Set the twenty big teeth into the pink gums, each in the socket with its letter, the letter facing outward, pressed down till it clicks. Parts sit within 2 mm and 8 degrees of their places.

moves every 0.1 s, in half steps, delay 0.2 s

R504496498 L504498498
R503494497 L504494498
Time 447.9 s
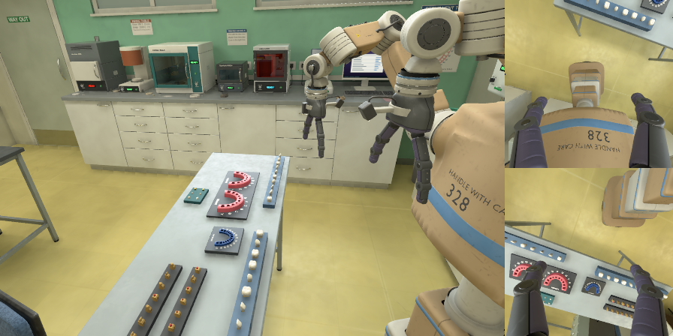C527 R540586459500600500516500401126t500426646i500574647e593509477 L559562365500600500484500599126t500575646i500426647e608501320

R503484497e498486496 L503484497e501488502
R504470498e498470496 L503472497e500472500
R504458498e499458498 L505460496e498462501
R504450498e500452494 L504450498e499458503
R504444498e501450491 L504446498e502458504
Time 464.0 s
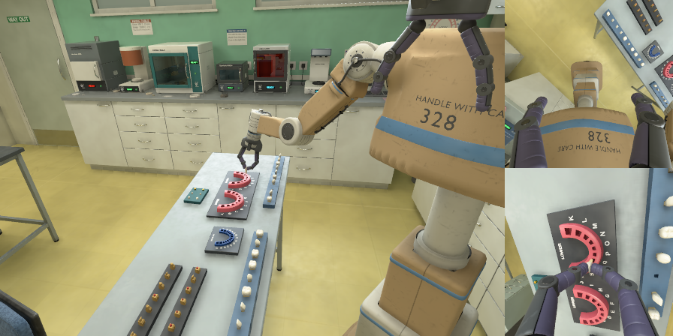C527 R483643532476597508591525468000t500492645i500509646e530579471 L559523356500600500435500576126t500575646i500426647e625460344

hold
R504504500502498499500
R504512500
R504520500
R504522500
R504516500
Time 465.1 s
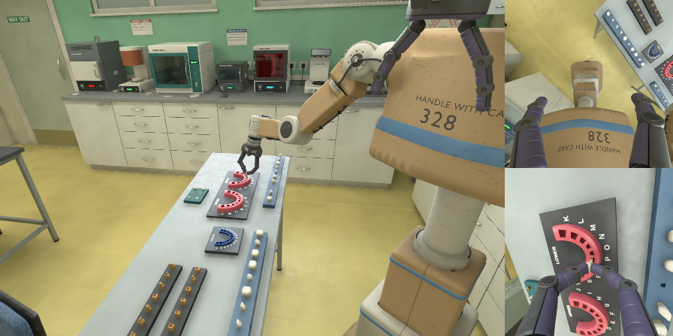C527 R484649532476597509592525469000t500492645i500509646e529579470 L558523356500600500435500576126t500575646i500426647e625460344

hold
R504498498
R504500498500498500500
R503504497
R501508497
R502514499
R504518500
R504518500
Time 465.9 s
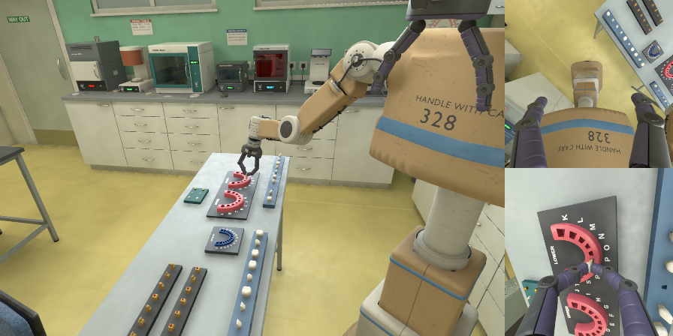C527 R483652532477597509592525470000t500492645i500509646e529579471 L558523356500600500435500576126t500575646i500426647e625461344

R504518500
R504516500
R504518498
R504518498
R504516498
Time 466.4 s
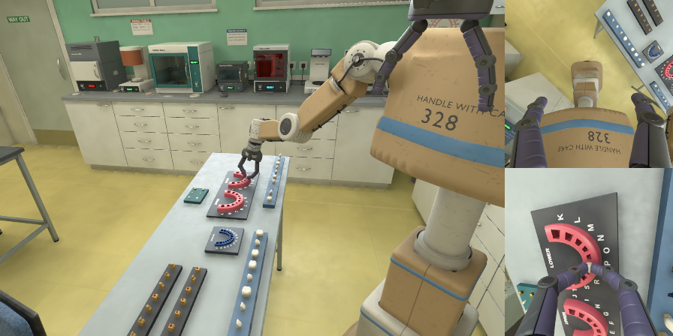C527 R484655532476597509592526470000t500492645i500509645e528577473 L559523355500600500435500576126t500575646i500426647e625461344

R504506498
R504498498
R504492498
R504488498
hold
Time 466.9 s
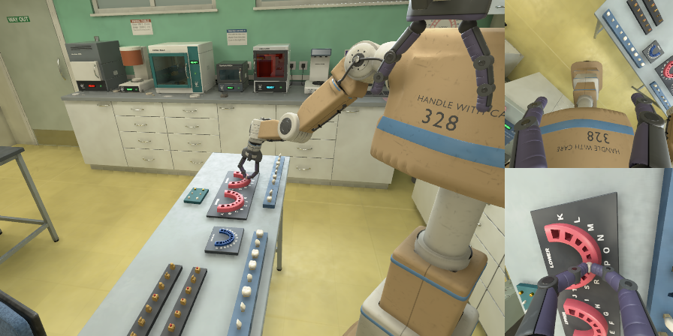C527 R484655532476597509592525470000t500492645i500509645e529578472 L558523356500600500435500576126t500575646i500426647e625461344

hold
hold
hold
hold
R504492500t500513493i500479489
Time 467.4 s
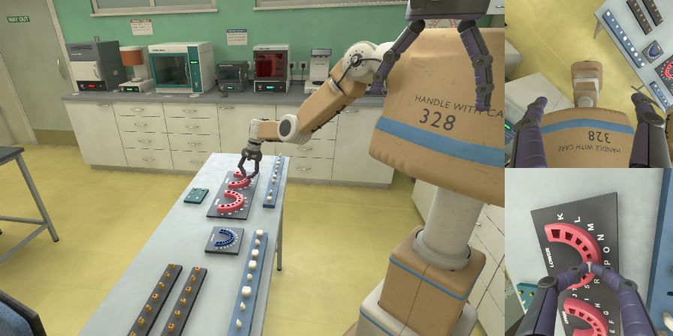C527 R483655532477597509592525470000t500493645i500509646e529578471 L558523356500600500435500576126t500575646i500426647e625460343

Rt500499500i500499500
R504480500t500498500i500502500
R506466500t500496500i500503499
R516458497499498498500t500493501i500506500
R532456493498496496500t500493501
R554468490496494495500t500493501i500506501
R574486486495490493500
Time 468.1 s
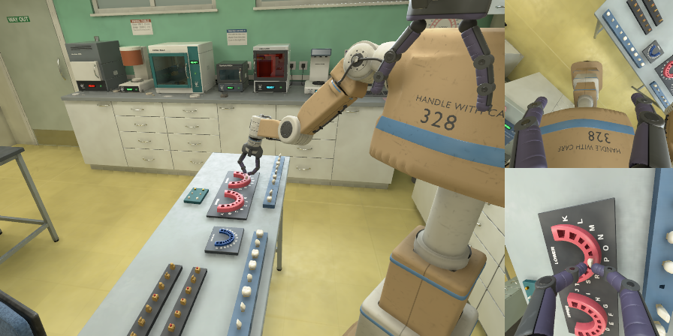C527 R486648532477597509592524470010t500487645i500514646e531581470 L558523356500600500435500576126t500575646i500426647e625461344

R585496481496488491500
R586498477496490491500
R575504477496490491500
R559508482497492493500
R544514486498494494500
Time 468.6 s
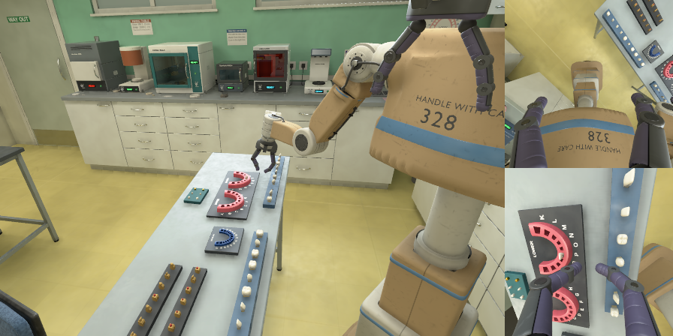C527 R505645528483598505596518478020t500481646i500518647e545589467 L559523356500600500435500576126t500575646i500426647e625461344

R530516489498496496500
R519514494
R513510495
R507504497
hold
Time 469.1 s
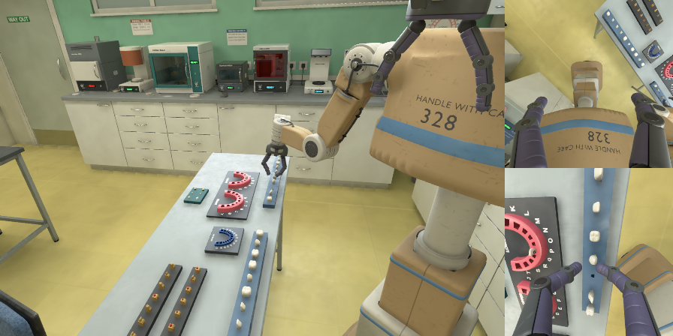C527 R513649525486599503597514482020t500481646i500518647e549591464 L558523356500600500435500576126t500575646i500426647e625461344

R504498500
hold
hold
R502496499
hold
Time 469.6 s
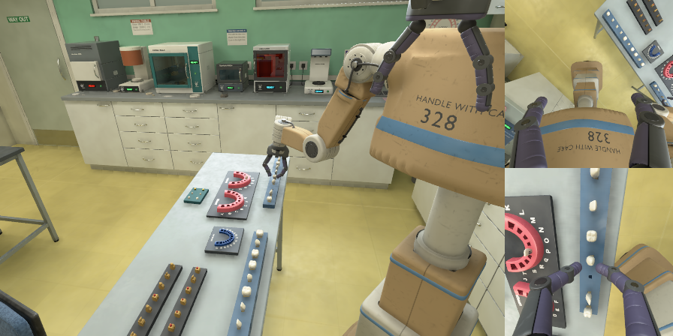C527 R514650525486599503597514482020t500481646i500518647e549591464 L558523356500600500435500576126t500575646i500426647e625461344

hold
R502506499500498500500
R501516497
R501524497
R502524499
R502518499500500500500
R502510499t500505500i500495500
